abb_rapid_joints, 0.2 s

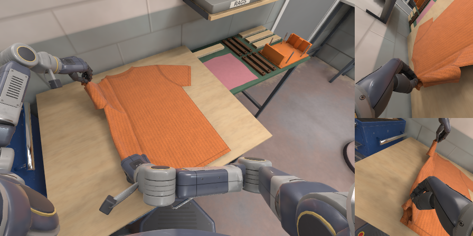R joints -1 28 -85 114 4 -86 66, 222 152 215, -16 19 -97, 83 56 -3, 0, tips 15 52 119, 18 58 125, 3 56 125, -12 53 121, -28 54 109. L joints 58 64 -61 63 77 -66 -60, 615 393 274, 22 14 -96, -68 73 -5, 0, tips 16 -46 121, 17 -59 126, 4 -55 124, -13 -51 122, -28 -53 110. Torso joints 658. Base. Head 0 57. Camera 103 2 774, 54 0 -84, 0 -100 0
T_ROB_R: MoveAbsJ [-1.3,28.1,-85.4,114.3,4.0,-86.0,65.6], vmax, fine, tool0;
T_ROB_R: g_MoveTo 0.0;
T_ROB_R: Set_thumb [14.6,52.5,119.3];
T_ROB_R: Set_index [18.0,58.2,125.1];
T_ROB_R: Set_middle [2.9,56.2,124.7];
T_ROB_R: Set_ring [-12.2,52.8,121.4];
T_ROB_R: Set_little [-27.6,54.4,109.4];
T_ROB_L: MoveAbsJ [57.6,63.8,-60.7,63.0,77.2,-66.1,-60.0], vmax, fine, tool0;
T_ROB_L: g_MoveTo 0.0;
T_ROB_L: Set_thumb [15.9,-46.2,121.2];
T_ROB_L: Set_index [17.0,-58.7,125.8];
T_ROB_L: Set_middle [3.5,-54.6,124.4];
T_ROB_L: Set_ring [-12.6,-50.6,122.0];
T_ROB_L: Set_little [-27.9,-52.6,109.5];
Set_torso [658.5];
Set_base [0.0,0.0,0.0];
Set_head [-0.1,57.2];

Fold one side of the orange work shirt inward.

T_ROB_R: MoveAbsJ [4.8,26.6,-88.5,115.7,4.4,-84.1,63.3], vmax, fine, tool0;
T_ROB_R: Set_thumb [19.2,71.7,107.8];
T_ROB_R: Set_index [19.5,39.4,117.1];
T_ROB_R: Set_middle [4.2,47.7,120.6];
T_ROB_R: Set_ring [-12.3,53.1,121.4];
T_ROB_R: Set_little [-27.5,54.3,109.4];
T_ROB_L: MoveAbsJ [56.2,64.1,-62.3,63.4,76.8,-64.0,-57.8], vmax, fine, tool0;
T_ROB_L: Set_thumb [19.5,-71.8,106.4];
T_ROB_L: Set_index [19.5,-37.4,116.5];
T_ROB_L: Set_middle [4.5,-46.3,120.2];
T_ROB_L: Set_ring [-12.6,-50.9,122.0];
T_ROB_L: Set_little [-27.7,-53.5,109.5];
Set_torso [659.5];
Set_base [-0.2,-0.1,0.0];
Set_head [-0.1,57.1];
